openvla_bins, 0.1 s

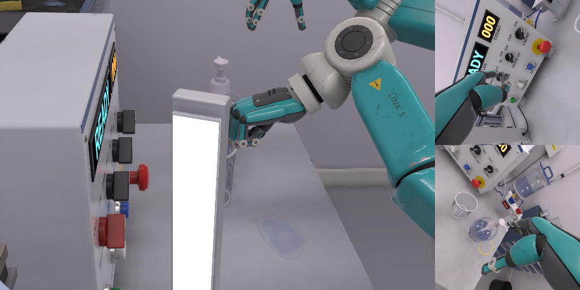R 91 -182 777, -4 87 49, -99 1 -10, 63, tips 10 -8 81, 14 69 82, 3 70 83, -8 70 80, -19 69 68. L 25 14 557, -29 89 35, 96 28 6, 0, tips 22 -51 63, 19 -72 80, 3 -26 42, -7 -25 39, -14 -25 36. Camera 461, 4 -87 -49

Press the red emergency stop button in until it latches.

128 128 128 128 128 128 255 128 128 128 128 128 128 128 128 128 128 128 128 128 128 128 125 132 136 122 129 140 0 128 128 128 128 128 128 128 128 128 128 128 128 128 128 128
